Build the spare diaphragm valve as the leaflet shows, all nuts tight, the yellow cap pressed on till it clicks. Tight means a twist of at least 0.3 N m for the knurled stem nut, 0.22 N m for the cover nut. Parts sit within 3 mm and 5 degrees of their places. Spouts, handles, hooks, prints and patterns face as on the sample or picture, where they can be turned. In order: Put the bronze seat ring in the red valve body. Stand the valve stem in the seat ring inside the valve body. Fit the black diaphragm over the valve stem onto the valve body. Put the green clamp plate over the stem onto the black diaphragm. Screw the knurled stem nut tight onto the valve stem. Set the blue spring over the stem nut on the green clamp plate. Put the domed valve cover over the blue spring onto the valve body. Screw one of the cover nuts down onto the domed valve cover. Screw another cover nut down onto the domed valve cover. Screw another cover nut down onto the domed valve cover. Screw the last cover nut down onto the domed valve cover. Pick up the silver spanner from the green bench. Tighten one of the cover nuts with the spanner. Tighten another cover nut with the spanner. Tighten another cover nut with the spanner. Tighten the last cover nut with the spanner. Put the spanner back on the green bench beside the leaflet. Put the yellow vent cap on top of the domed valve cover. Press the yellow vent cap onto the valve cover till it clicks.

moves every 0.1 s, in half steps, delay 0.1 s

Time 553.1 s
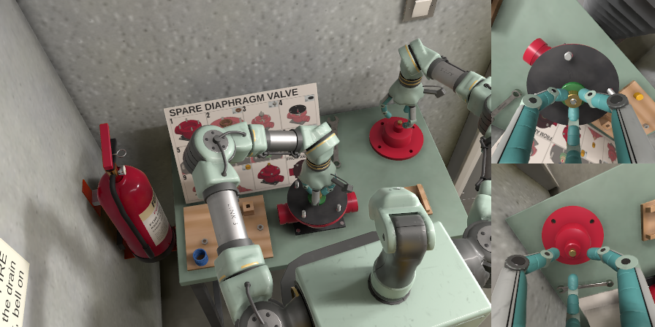C555 R585798490499600500430500428049t500468646i528517646m472516646e621731428 L518796425501600500474500404020t500518646i514492645m482491646e459708400

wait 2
Lt500495498i494502497m507504497
Lt500499500i499500500m501500500
Lt500502500i501499500m499499500
Lt500503500i502499500m498499500
L496498498t500503500i502498500m497499500
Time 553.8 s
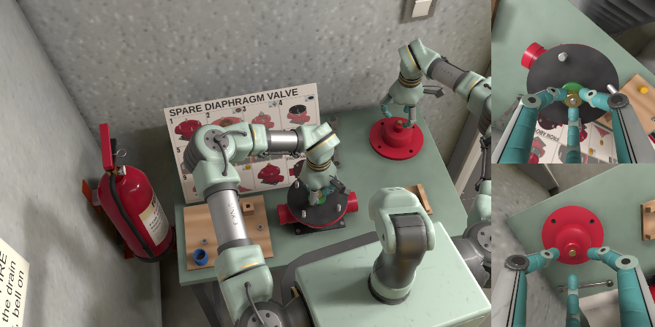C555 R585798490499600500430500428049t500468646i528517646m472516646e621731428 L518796425500600500468500405023t500519646i516491646m481490647e459707400

Lt500502500m498499500
hold
hold
L500498497500478500500i499500499e496512501
L500498497500436500500
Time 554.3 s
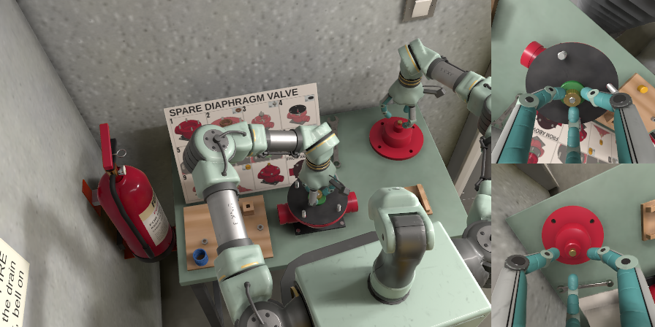C555 R585798490499600500430500428049t500468646i528517646m472516646e621731428 L517796425500600500469500405029t500522646i518489646m479489647e459707400

L499498499500396500500
L499496499500376500500
L497498497500372500500
L499498496500370500500
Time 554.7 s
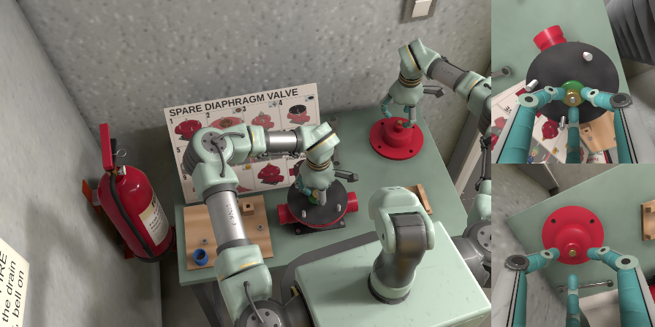C555 R585798490499600500430500428049t500468646i528517646m472516646e621731428 L518796425500600500527500404029t500522646i518489645m479489647e458710400

L499498496500370500500
L499496496500370500500
L497496497500370500500i499500500
L497496497500370500500
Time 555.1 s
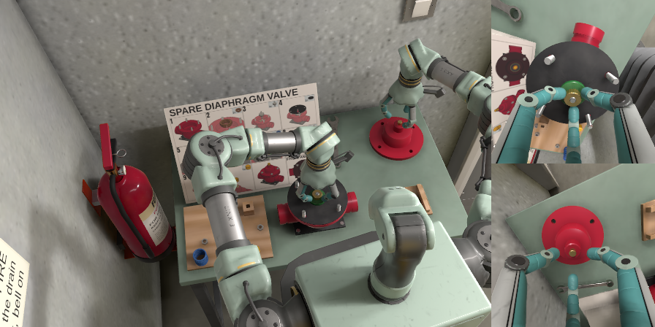C555 R585798490499600500430500428049t500468646i528517646m472516646e621731428 L518796425500600500587500450029t500522646i518489645m479489647e457713400

L499498499501370499500e493534501
L500498497500372500500
L500498497500372500500
L499498496500372500500t500501500i502499501
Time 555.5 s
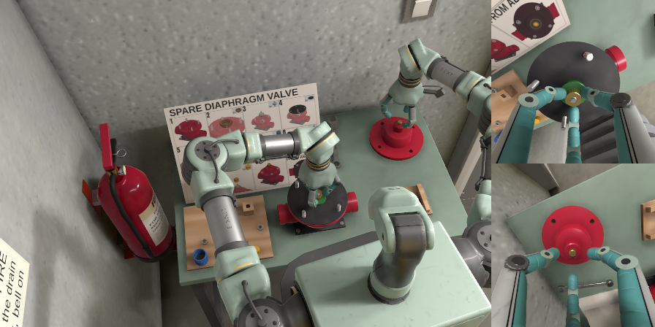C555 R585798490499600500430500428049t500468646i528517646m472516646e621731428 L518796425500600500597500525028t500522646i518490645m479489647e455717400

L497498497500370500500m500499500
L499498496500370500500t500501500i502499501
L499498499500370500500i502499500
L500498497500370500500
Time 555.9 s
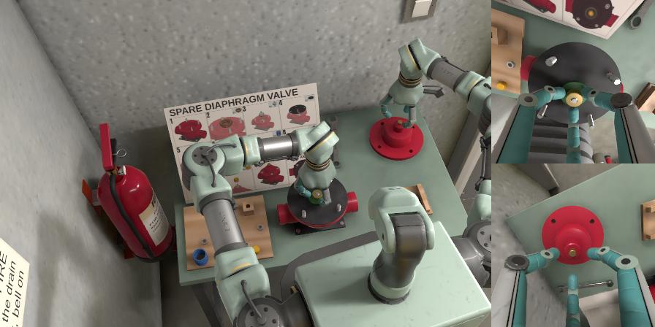C555 R585798490499600500430500428049t500468646i528517646m472516646e621731428 L517796425500600500559500580030t500523646i519489646m479488647e453722400

L500498497500370500500
L500496497500370500500e497542497
L497498497500372500500
L497498497500372500500
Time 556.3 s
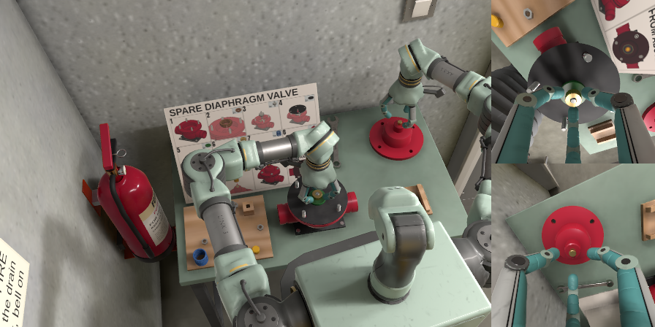C555 R585798490499600500430500428049t500468646i528517646m472516646e621731428 L518796425500600500476500597032t500524646i521488646m479488647e453728399

L497500497500372500500
L500498497499370501500
L500498497499370501500
L500496497500370500500
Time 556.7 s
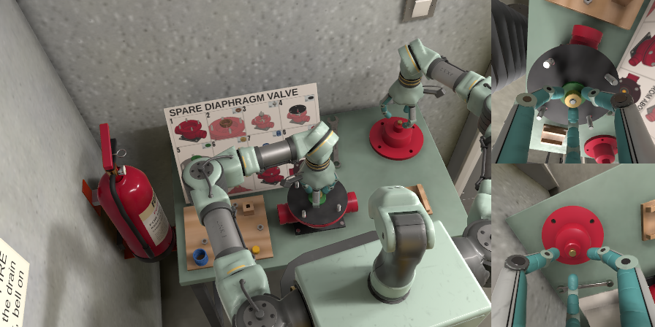C555 R585798490499600500430500428049t500468646i528517646m472516646e621731428 L517796425500600500421500561032t500524646i521488646m479488647e452735399

L497496497500370500500
L497498497500370500500
L497498497500394500500
L500498497500436500500
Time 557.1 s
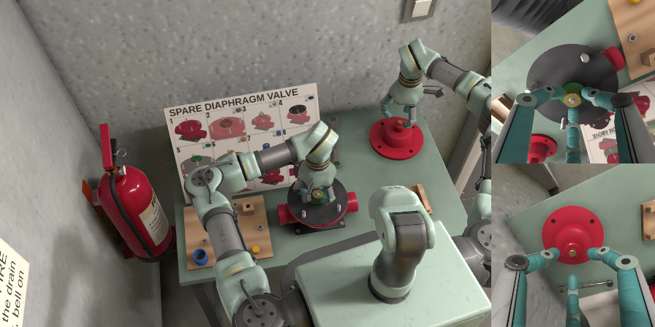C555 R585798490499600500430500428049t500468646i528517646m472516646e621731428 L517796425500600500403500477032t500524646i521488646m479488647e453741398

hold
hold
hold
L497498497501544501500t500497500i497502500m504502500
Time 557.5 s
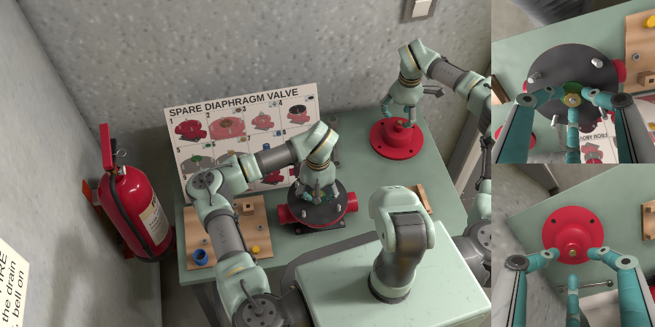C555 R585798490499600500430500428049t500468646i528517646m472516646e621731428 L518796425500600500409500460032t500524646i521488646m479488647e453744397

L497498497501588501500t500496500m505502500
L499498499500622500500t500496500i497502500m505502500
L500498497500628500500t500496500i496502500m501500499
L499498496500628500500t500496500i501500500m500500499e500470506
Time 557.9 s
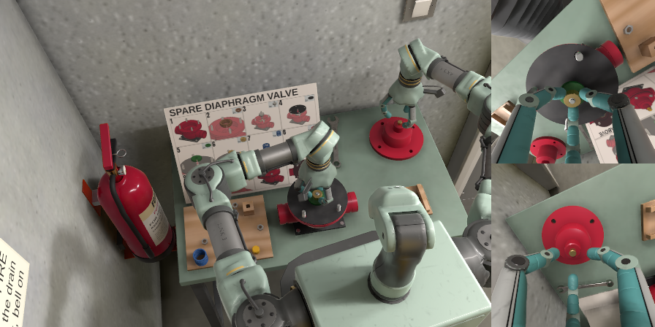C555 R585798490499600500430500428049t500468646i528517646m472516646e621731428 L518796425500600500400500508025t500519646i518489646m482490647e453739398

L499496496501630499500t500501500i500501500m502501499
L500496497499630499500t500496498i495503497m508504497
L500496497500630500500t500492496i489506495m514507494
L500498497500630500500t500492497i491505496m512505495
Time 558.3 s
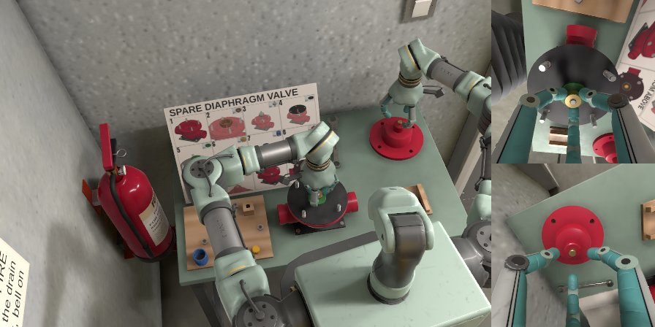C555 R585798490499600500430500428049t500468646i528517646m472516646e621731428 L517796425500600500435500576022t500519646i516491645m482491646e452734399

L499496496501630499500i493504497
L499496496500630500500i493503497m511504496
L499496496500630500500
L499498496500630500500t500491496i491504496m513505494
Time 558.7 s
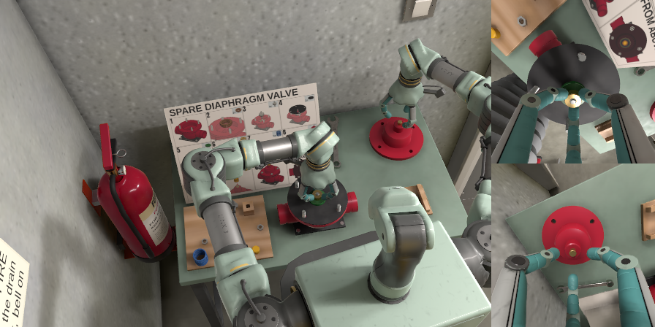C555 R585798490499600500430500428049t500468646i528517646m472516646e621731428 L518796426500600500507500600021t500519646i516492645m483491646e453727399

L499498496500630500500t500490495i490505495m514506493
L497496494500630500500t500489495i489506495m515506493
L497496494500630500500
L496496496500630500500
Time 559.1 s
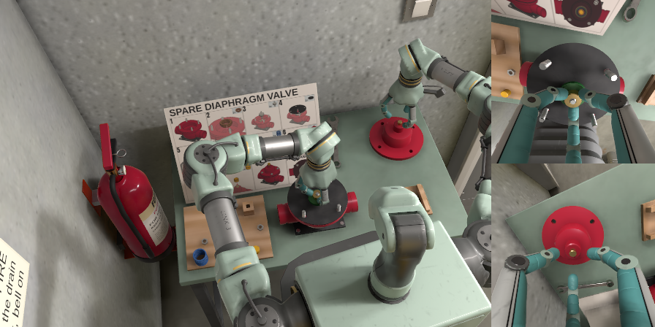C555 R585798490499600500430500428049t500468646i528517646m472516646e621731428 L518796426500600500575500566020t500518646i516492645m483491646e454721400

L496498496500630500500
L497498497500630500500
L496498496500630500500
L497498497500630500500
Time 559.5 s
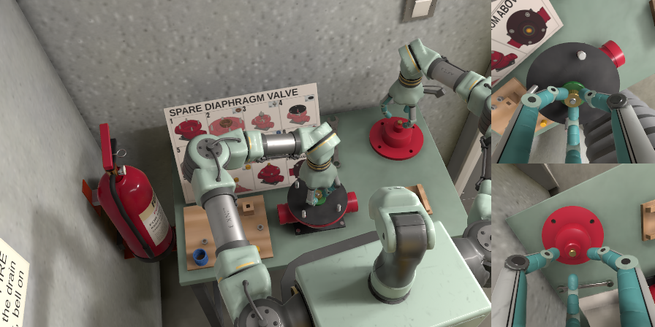C555 R585798490499600500430500428049t500468646i528517646m472516646e621731428 L518796425500600500600500494020t500518646i516492645m484491646e456716400

L496498496500630500500e506488500
L497498497500630500500i488504494m513507494
L497498497500630500500
L497498497500630500500
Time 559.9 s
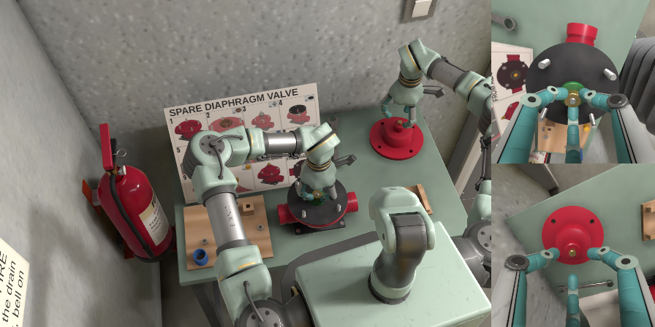C555 R585798490499600500430500428049t500468646i528517646m472516646e621731428 L518796425500600500566500425020t500518646i516492645m484491646e457712400

L496498498500630500500
L496498498500630500500
L496498498500622500500
L497498497500586500500
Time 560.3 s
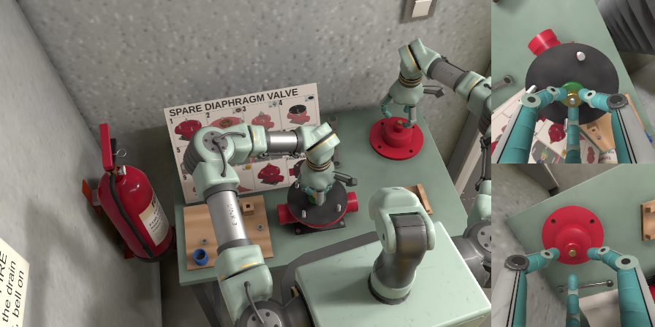C555 R585798490499600500430500428049t500468646i528517646m472516646e621731428 L518796425500600500495500400020t500518646i516492645m484491646e458709400

L499496499501546499500
hold
hold
hold
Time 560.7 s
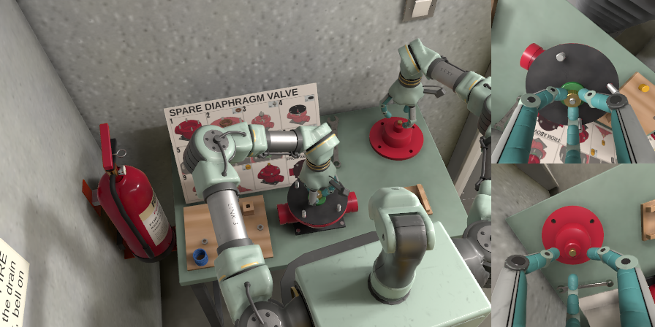C555 R585798490499600500430500428049t500468646i528517646m472516646e621731428 L518796425500600500466500406020t500518646i516492645m484491647e459708400

Lt500495498i494503498m507504497
Lt500501500i499500500m501500500
Lt500501500i501499500m499499500
L497498497t500502500i502498500m498498500
Lt500503500i502498500m497498500
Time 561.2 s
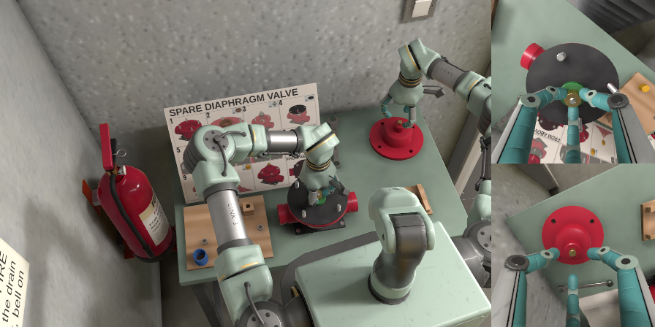C555 R585798490499600500430500428049t500468646i528517646m472516646e621731428 L518796425500600500466500406023t500520647i518491646m483490647e459708400

L497498497
hold
hold
L499498496500476500500t500501500i501499500
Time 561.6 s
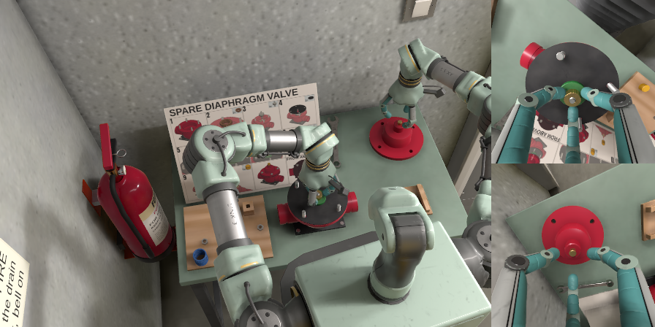C555 R585798490499600500430500428049t500468646i528517646m472516646e621731428 L517796425500600500466500406029t500523647i519489646m480488647e458708400

L500498497500432500500
L500498497500392500500t500501500
L500498497500372500500
L497498497500368500500
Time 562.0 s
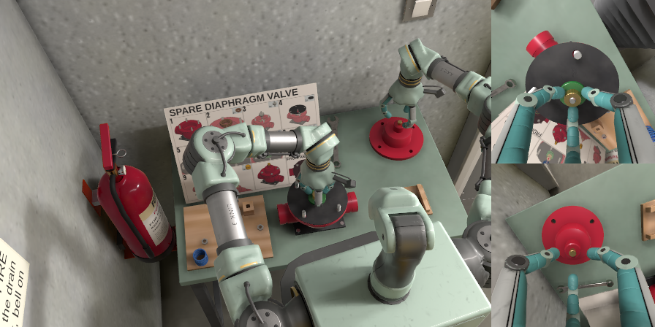C555 R585798490499600500430500428049t500468646i528517646m472516646e621731428 L518796425500600500507500400031t500524647i520489646m480488647e458709400

L497498497500366500500
L497496497500366500500
L500496497500366500500
L499498496500366500500i501499501e490534501
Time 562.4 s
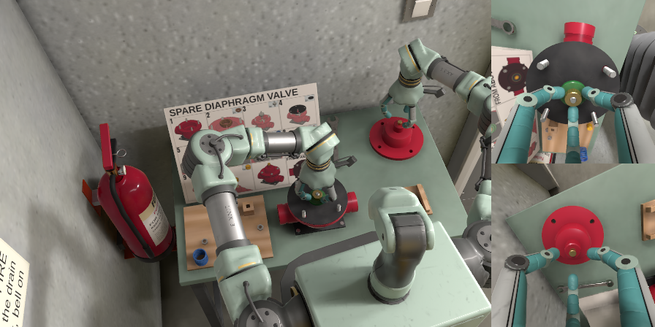C555 R585798490499600500430500428049t500468646i528517646m472516646e621731428 L518796425500600500576500435031t500524647i520489646m480488647e457712400

L500498497500366500500
L497498497500366500500
L499498499500368500500
L499498496500366500500
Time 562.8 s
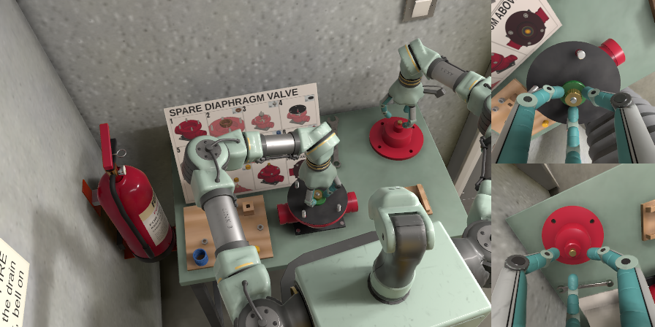C555 R585798490499600500430500428049t500468646i528517646m472516646e621731428 L518796425500600500599500510032t500524647i521488647m480488647e455717400

L499498496500366500500
L499496499500366500500
L499498499500366500500
L499498499500366500500
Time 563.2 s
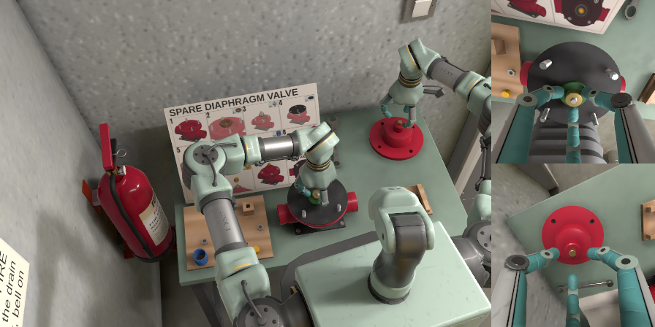C555 R585798490499600500430500428049t500468646i528517646m472516646e621731428 L518796425500600500562500579032t500524647i521488647m480488647e454721400

L499498496500366500500
L499498496500368500500
L499498496500368500500
L500498497500366500500
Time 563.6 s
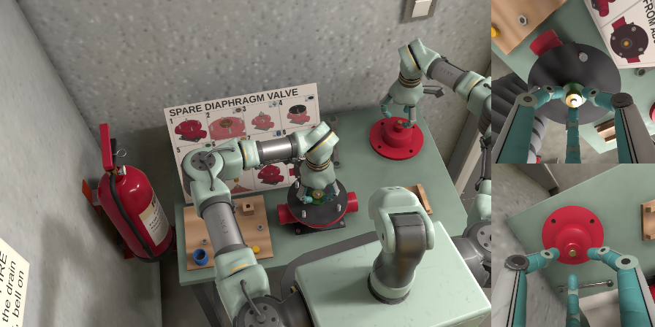C555 R585798490499600500430500428049t500468646i528517646m472516646e621731428 L518796425500600500486500599032t500524647i521488647m480488647e453727399

L500498497500366500500
L499496499500366500500e503542497
L499496499500366500500
L497498497500366500500
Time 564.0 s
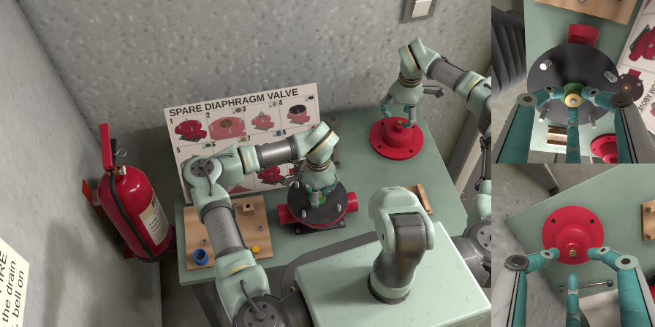C555 R585798490499600500430500428049t500468646i528517646m472516646e621731428 L518796425500600500419500559032t500524647i521488647m480488647e452733399

L499498496500366500500
L499498496500392500500
L500498497500434500500
hold
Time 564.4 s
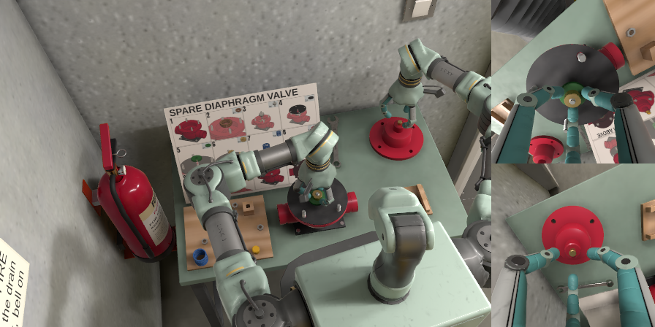C555 R585798490499600500430500428049t500468646i528517646m472516646e621731428 L518796425500600500401500489032t500524647i521488647m480488647e453740398

hold
L499498499500500500500
hold
L497496497500522500500t500495500i495503500m505503500
L499496496500562500500
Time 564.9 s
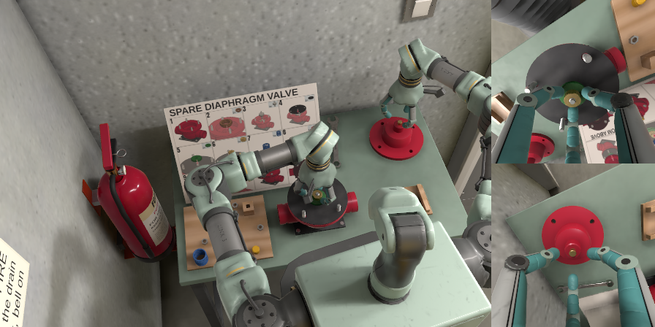C555 R585798490499600500430500428049t500468646i528517646m472516646e621731428 L518796425500600500401500483032t500524647i521488647m480488647e453741398

L499496496500598500500t500495500i495503500m505503500
L499498496500618500500t500495500i499501499m501500499
L497498497500622500500t500497500
L499498499501624499500t500490495i485509492m517508491
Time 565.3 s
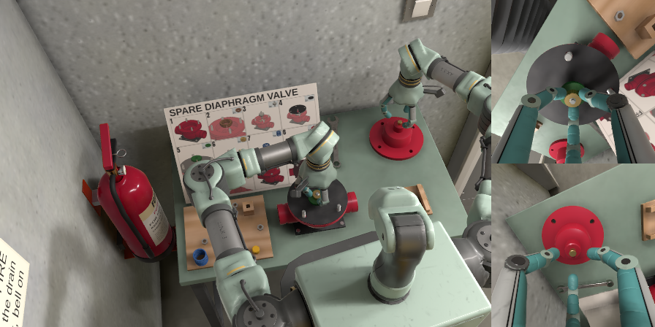C555 R585798490499600500430500428049t500468646i528517646m472516646e621731428 L518796425500600500404500530023t500519647i517490647m482491648e453736399

L500498497500624500500t500480488i473516482m530516480e504472504
L502498496500624500500t500473482i466520473m538521470
L502496496500622500500t500475485i469517477m535519474
L500496497501622499500t500480488i474512483m530515480
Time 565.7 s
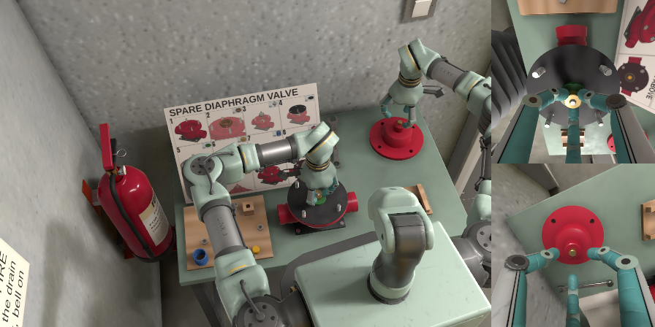C555 R585798490499600500430500428049t500468646i528517646m472516646e621731428 L517797425500600500450500586018t500516646i515493645m483492646e453731399

L500496494501624499500t500477487i471513480m533517477
L499496496500624500500t500475484i468515476m536519473
L500496494500624500500t500477487i471514480m533517477
L499496496500622500500t500475485i468515477m536519473
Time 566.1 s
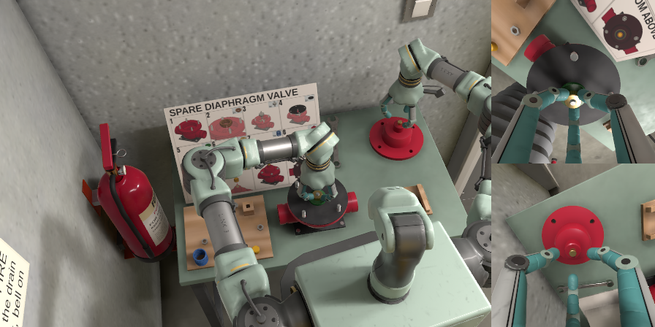C555 R585798490499600500430500428049t500468646i528517646m472516646e621731428 L518797426500600500521500598018t500516646i514493645m483492647e453725400

L497496494500622500500t500474483i467516475m537520471
L497496494500624500500
L497496494500612500500
L496498496500590500500m537519472
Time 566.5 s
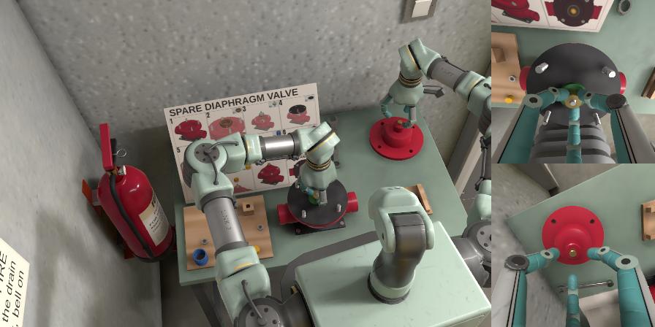C555 R585798490499600500430500428049t500468646i528517646m472516646e621731428 L518796426500600500581500558018t500516645i514493645m483492647e455719400

L496498496500570500500
L496498496500560500500
L496496496500558500500
L496496496500558500500
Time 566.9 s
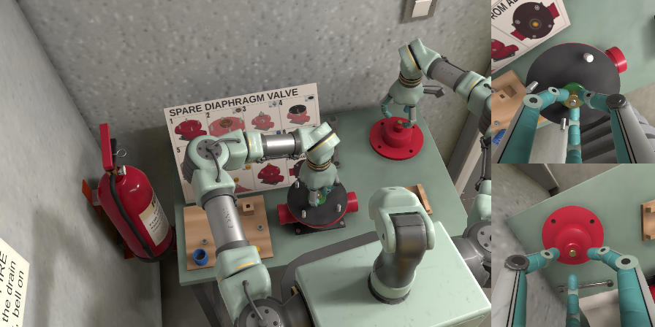C555 R585798490499600500430500428049t500468646i528517646m472516646e621731428 L518797426500600500599500512018t500516645i514492645m482492647e455716400

L496496496500558500500
L496496496500558500500
L494498494500558500500
L494498494500558500500i470517476m540516471
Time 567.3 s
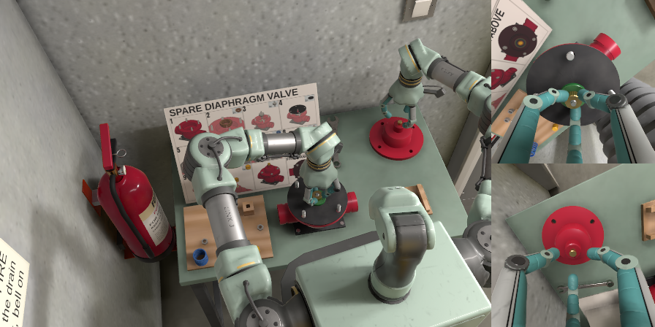C555 R585798490499600500430500428049t500468646i528517646m472516646e621731428 L518796426500600500597500478018t500516645i512491645m481494647e456714400

L494498494500558500500
L493498496500558500500
L493498496500558500500t499474484i472521476m542512471
L493496496500558500500t499475484i473524476
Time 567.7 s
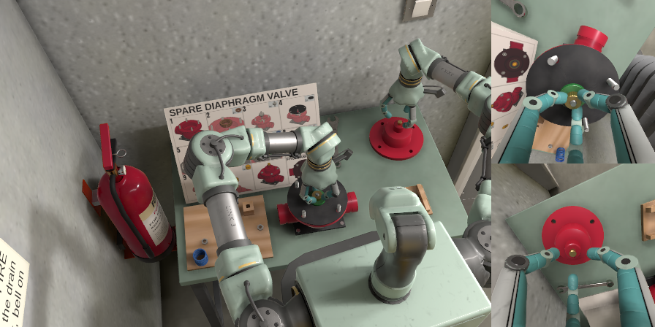C555 R585798490499600500430500428049t500468646i528517646m472516646e621731428 L518796425500600500586500449019t500516645i510488645m480496647e457713400

L493496496501558501500t499475485i474526476m542508472
L494496497501558501500t499475485i475527476m543507472
L494498497500556500500t499475485i475528475m543506471
L494496497500556500500t499475485i475529475m543505471
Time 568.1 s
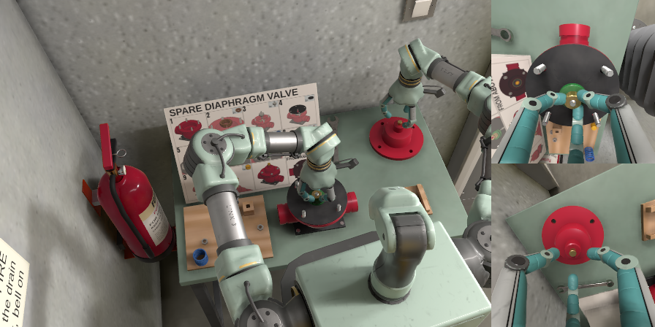C555 R585798490499600500430500428049t500468646i528517646m472516646e621731428 L518797425500600500560500420018t500515645i510486645m481498646e458711400

L494496497500558500500t498476485i476530475m544504471
L494496497500558500500t498476485
L496498498500552500500t498475485i476531474m544503471
L496498498500540500500t498475485
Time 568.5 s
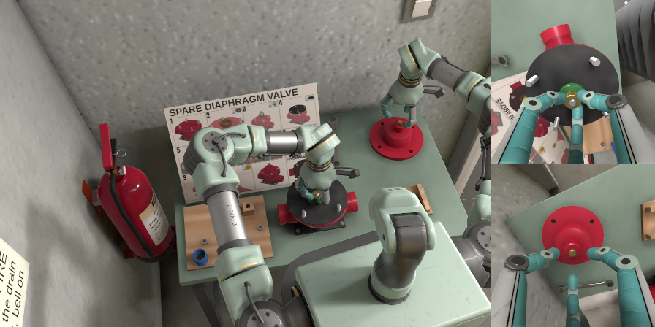C555 R585798490499600500430500428049t500468646i528517646m472516646e621731428 L518796425500600500530500405018t500515645i511487645m481497646e458710400

L494496500501528501500t498475485i475531473m544503470
L494496500501522501500t498475485i475532473m545502470
L494496500501520499500t498475485i475533473
L496496498501520499500t498475484m544502470
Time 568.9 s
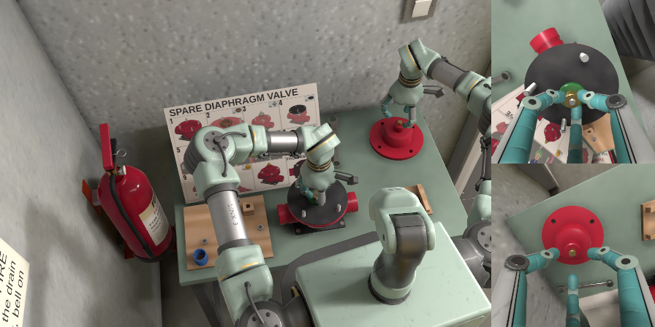C555 R585798490499600500430500428049t500468646i528517646m472516646e621731428 L518797425500600500510500401018t500515645i513487646m483497646e459709400

L496496498500520500500t498475484
L497496500501520501500t498475484i474533471m544501470
L497496500501520501500t498475484
L497496500500520500500t498475484i474534471m544500470
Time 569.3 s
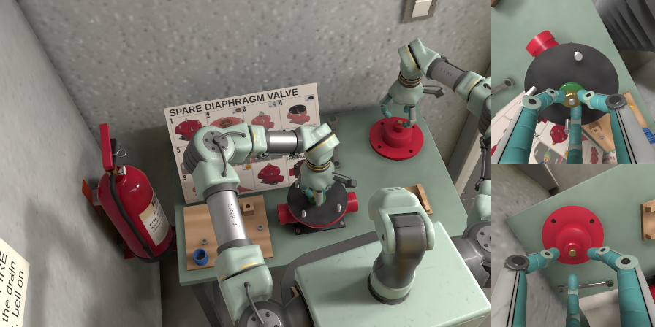C555 R585798490499600500430500428049t500468646i528517646m472516646e621731428 L518797425500600500499500400018t500515645i513488646m483496646e458709400

L497496500500522500500t498475485m545500470
L497496500500522500500t498475485i475535471m545499470
L497496500501522501500t498475485
L499498499500494500500t497475485
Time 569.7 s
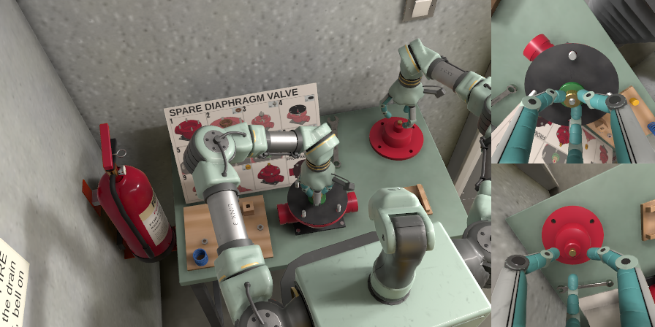C555 R585798490499600500430500428049t500468646i528517646m472516646e621731428 L518797425500600500487500401018t500516645i513488646m483497646e459708400

Lt497475484i475536470
Lt497475485
Lt497475485i475536470m544499471
Lt497475485
